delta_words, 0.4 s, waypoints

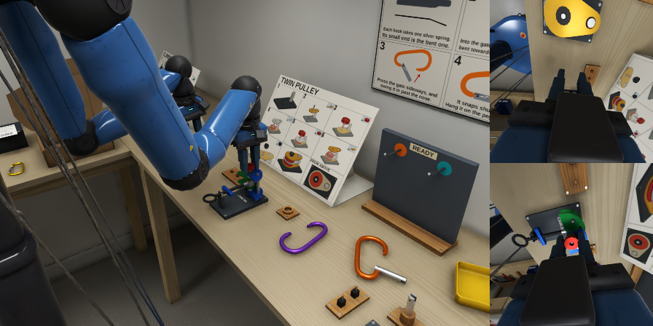R -9 538 933, 0 100 0, 85 0 52, 27. L -179 506 1059, 8 99 6, 83 -10 55, 27. Base. Camera 652, -2 49 87, 100 4 0

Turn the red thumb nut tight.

R left 1 cw 55 close 27 L right 0 tipaway 0 B500500500
